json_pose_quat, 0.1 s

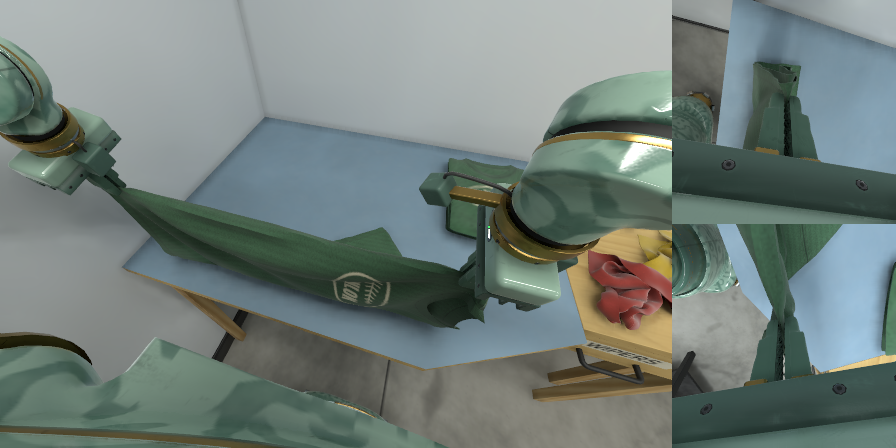R 326 -102 1087, 14 -1 -99, 99 0 14, 4. L 326 493 1083, 20 26 -94, 98 -1 21, 3. Base. Head 17 52. Camera 132 23 1383, 59 18 -78, 30 -96 0
{"right": {"position": [0.326, -0.102, 1.087], "rotation": [0.055, 0.707, 0.704, 0.048], "gripper": 0.004}, "left": {"position": [0.326, 0.493, 1.083], "rotation": [0.018, -0.689, -0.705, -0.166], "gripper": 0.003}, "base": [0.000, 0.000, 0.000], "head": [0.301, 0.901]}

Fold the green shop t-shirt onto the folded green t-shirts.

{"right": {"position": [0.330, -0.101, 1.083], "rotation": [0.053, 0.707, 0.704, 0.044], "gripper": 0.006}, "left": {"position": [0.330, 0.493, 1.079], "rotation": [0.019, -0.689, -0.705, -0.166], "gripper": 0.000}}
